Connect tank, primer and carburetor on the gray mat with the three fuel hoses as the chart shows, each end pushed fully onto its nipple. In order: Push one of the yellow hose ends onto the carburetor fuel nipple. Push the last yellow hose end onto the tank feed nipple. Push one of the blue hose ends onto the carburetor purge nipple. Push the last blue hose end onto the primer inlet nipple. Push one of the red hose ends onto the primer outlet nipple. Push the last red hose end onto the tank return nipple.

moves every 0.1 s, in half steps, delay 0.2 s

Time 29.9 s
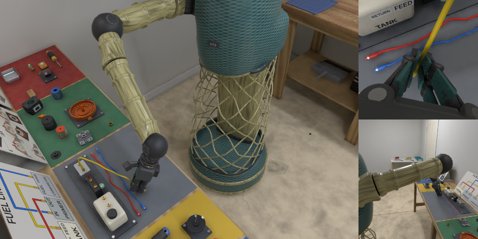C546 R441750410459591493501508600009e425642512

R499480501
R497458500500498503500
R490436498494488514500
R483426493489478526500
R476432492487470533500
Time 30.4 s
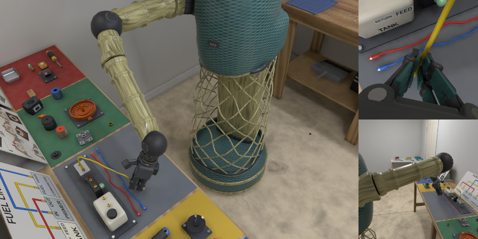C546 R441746410458591493501508600008e425639513

R471444489488464538500
R463456485490462539500
R458466481492462539500
R453476475495460539500
R449484468497458538500
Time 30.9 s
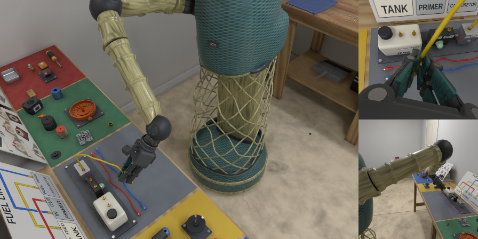C546 R434729408439572468468514594008e427622517

R441494459498460531500e488502508
R437500454499464523500
R447506459499476511500
R465506470
R482502484500498500500
